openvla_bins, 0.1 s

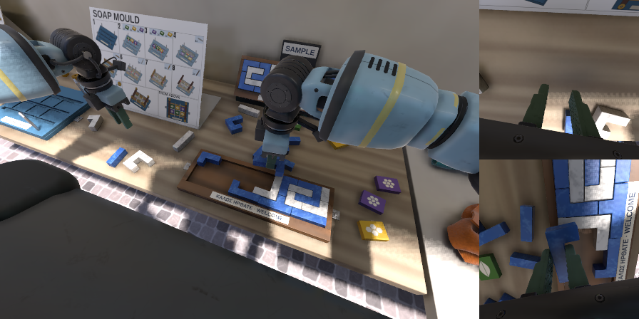R 79 1 487, 0 60 80, -22 78 -58, 19. L -353 -115 589, 1 60 80, 86 41 -31, 30. Base. Head 21 53. Camera 1326, 0 -60 -80

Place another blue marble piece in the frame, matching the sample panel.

125 131 130 128 131 132 22 112 122 132 129 145 152 69 128 128 128 128 128
